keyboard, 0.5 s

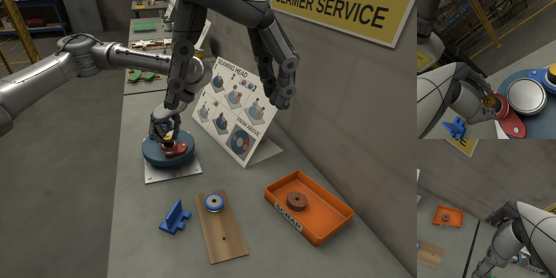R 15 124 255, 0 100 0, 100 0 8, 104, tips 9 -10 133, 25 112 135, 7 113 135, -11 113 131. L -145 453 619, 0 100 0, 92 0 39, 24, tips 15 -29 135, 27 -69 136, 7 -70 135, -11 -46 61. Camera 1457, -1 60 80, 100 2 0

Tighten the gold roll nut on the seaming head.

R> w1 L> f1 q48 z13 thumb -2 7 0 index 0 -8 -1 middle 0 -8 1 ring 0 1 6
